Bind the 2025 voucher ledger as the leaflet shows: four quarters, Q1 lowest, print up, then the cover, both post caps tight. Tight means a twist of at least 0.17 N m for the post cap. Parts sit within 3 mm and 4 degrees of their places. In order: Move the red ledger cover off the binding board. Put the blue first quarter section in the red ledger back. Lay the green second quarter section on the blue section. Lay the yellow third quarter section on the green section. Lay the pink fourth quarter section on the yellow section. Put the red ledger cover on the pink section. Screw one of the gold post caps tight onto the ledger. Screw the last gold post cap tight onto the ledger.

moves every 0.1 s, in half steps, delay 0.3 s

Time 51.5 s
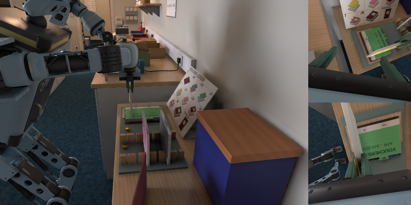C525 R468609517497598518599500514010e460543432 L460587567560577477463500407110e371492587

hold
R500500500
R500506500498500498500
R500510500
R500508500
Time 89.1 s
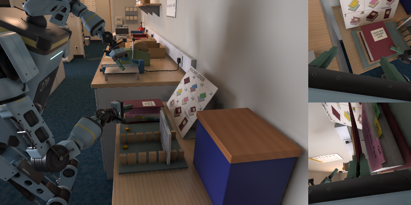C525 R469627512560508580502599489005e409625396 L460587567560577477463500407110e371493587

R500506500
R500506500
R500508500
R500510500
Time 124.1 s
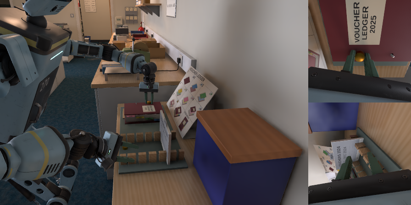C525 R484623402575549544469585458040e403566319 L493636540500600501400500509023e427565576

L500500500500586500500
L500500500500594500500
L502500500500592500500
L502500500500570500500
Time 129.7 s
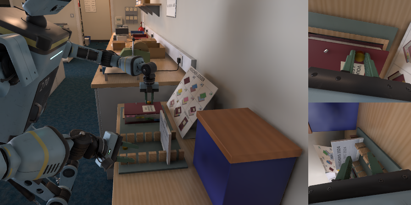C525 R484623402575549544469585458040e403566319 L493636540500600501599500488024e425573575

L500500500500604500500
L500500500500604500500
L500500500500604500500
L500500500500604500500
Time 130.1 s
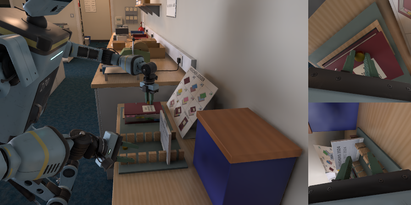C525 R484623402575549544469585458040e403566319 L493636540500600501562501422024e425571575

L498500500500604500500
L498500500500604500500
L498500500500604500500
L500500500500606500500
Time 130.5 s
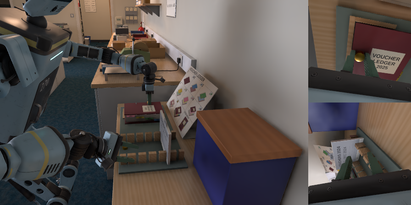C525 R484623402575549544469585458040e403566319 L493636540500600501489501401024e426569576

L500500500500604500500
L500500500500604500500e502486502
L500500502500600500500
L500500502500578500500
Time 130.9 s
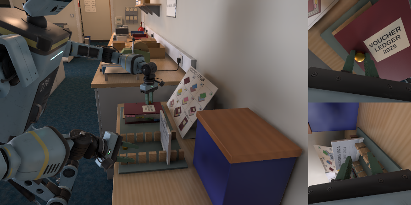C525 R484623402575549544469585458040e403566319 L493636540500600501423500436024e426568576

L500500502500556500500
L500500502500546500500
L500500500500542500500
L500500500500542500500
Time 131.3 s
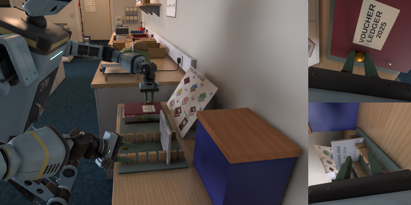C525 R484623402575549544469585458040e403566319 L493636540500600501400500491024e426566576

L500500502500542500500
L500500502500542500500
L500500502500542500500
L500500500500544500500
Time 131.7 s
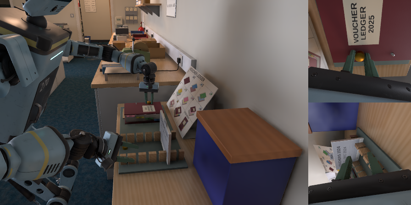C525 R484623402575549544469585458040e403566319 L493636540500600501402500522024e427566576

L500500500500544500500
L500500500500542500500
L500500500500542500500
L500500500500544500500
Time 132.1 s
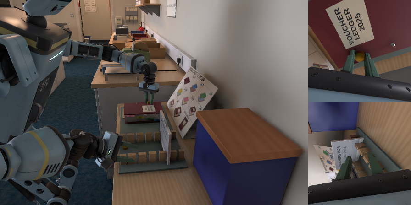C525 R484623402575549544469585458040e403566319 L493636540500600501414499551024e427565576

L500500500500544500500
L500500500500544500500
L500500500500544500500
L500500500500544500500
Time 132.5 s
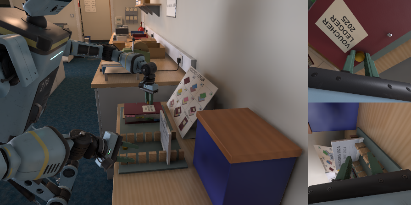C525 R484623402575549544469585458040e403566319 L493636540500600501434499575024e427565576

L500500500500544500500
L500500500500544500500
L500500500500544500500
L500500500500544500500
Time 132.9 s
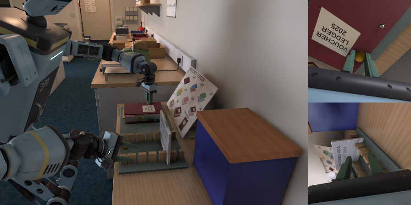C525 R484623402575549544469585458040e403566319 L493636540500600501460499592024e427564576

L500500500500544500500
L500500500500544500500
L500500500500540500500
L500500500500526500500
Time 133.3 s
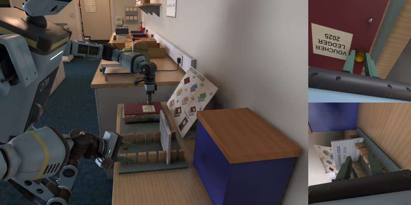C525 R484623402575549544469585458040e403566319 L493636540500600501492499600023e427564576

L500500500500512500500
hold
hold
L500500500500482500511e502494500
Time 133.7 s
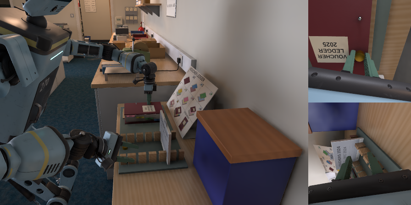C525 R484623402575549544469585458040e403566319 L493636540500600501509499600023e427564576

L500500500500458500500
L500500500500430500500
L500500500500408500500
L500500500500400500500
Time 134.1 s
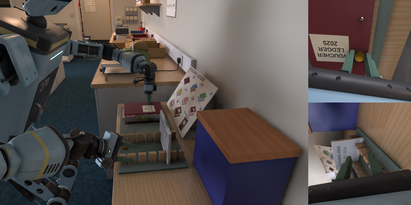C525 R484623402575549544469585458040e403566319 L493636540500600501494499600034e427563576

L500500500500398500500
L500500500500398500500
L500500500500398500500
L500500500500398500500
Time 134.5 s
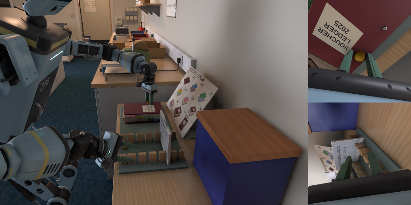C525 R484623402575549544469585458040e403566319 L493636540500600501430499571034e427565576

L500500500500398500500
L500500500500398500500
L500500500500400500500e500500500
L500500500500418500500
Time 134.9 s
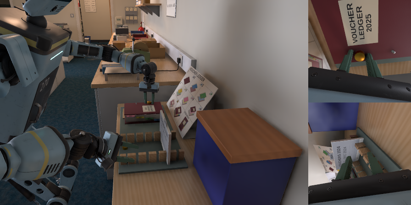C525 R484623402575549544469585458040e403566319 L493636540500600501400500503034e426566576

L500500502500450500466
L500500500500514500500
L500500500500570500500
L500500500500576500500
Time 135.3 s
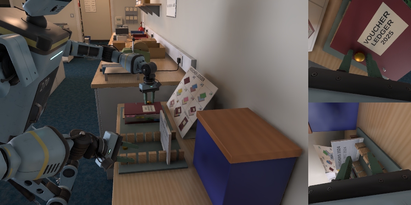C525 R484623402575549544469585458040e403566319 L493636540500600501415500447026e426567576

L500500500500558500500
L500500500500546500500
L500500500500542500500
L500500500500544500500
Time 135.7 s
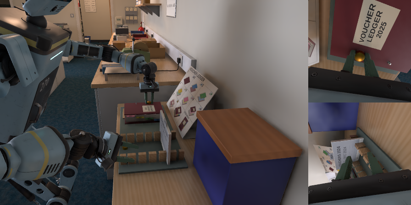C525 R484623402575549544469585458040e403566319 L493636540499600501400500490023e426566576

L500500500500546500500
L500500500500546500500
L500500500500546500500
L500500500500546500500
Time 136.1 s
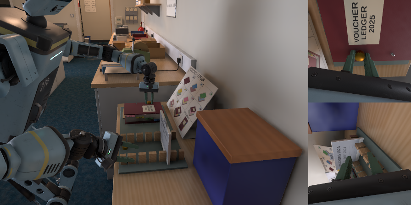C525 R484623402575549544469585458040e403566319 L493636540500600501402499521024e427565576

L500500500500544500500
L500500500500544500500
L500500500500544500500
L500500500500544500500
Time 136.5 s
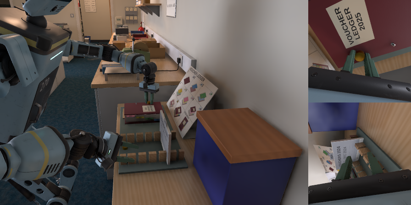C525 R484623402575549544469585458040e403566319 L493636540500600501414499551024e427565576

L500500500500542500500
L500500500500544500500
L500500500500546500500
L500500500500546500500
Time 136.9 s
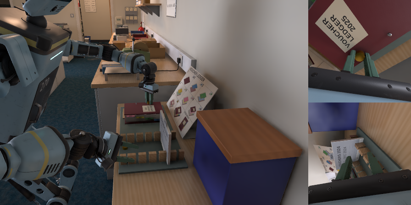C525 R484623402575549544469585458040e403566319 L493636540500600501433499574023e427565576

L500500500500546500500
L498500500500546500500
L498500500500544500500
L500500500500544500500
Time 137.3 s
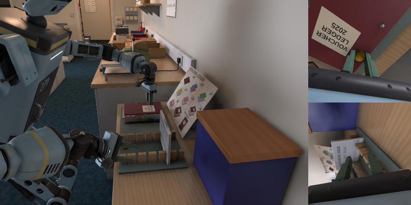C525 R484623402575549544469585458040e403566319 L493636540500600501460499592024e427564576

L500500500500544500500
L500500500500542500500
L500500500500540500500
L500500500500526500500
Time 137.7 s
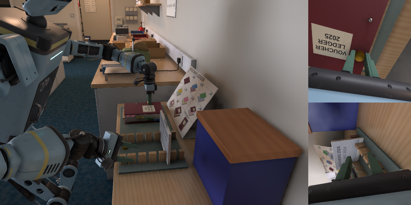C525 R484623402575549544469585458040e403566319 L493636540500600501492499600023e427564576

hold
hold
L500500500500482500511e502494500
L500500500500458500500
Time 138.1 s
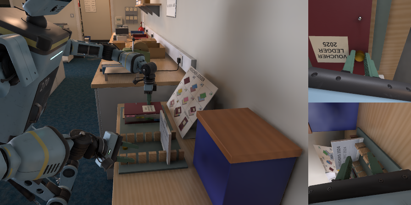C525 R484623402575549544469585458040e403566319 L493636540500600500509500600023e427564576

L500500500500430500500
L500500500500410500500
L500500500500400500500
L500500500500398500500
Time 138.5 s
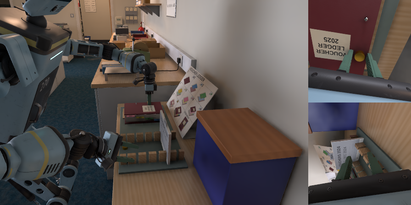C525 R484623402575549544469585458040e403566319 L493636540500600501479499598034e427563576

L500500500500398500500
L500500500500398500500
L500500500500396500500
L500500500500396500500
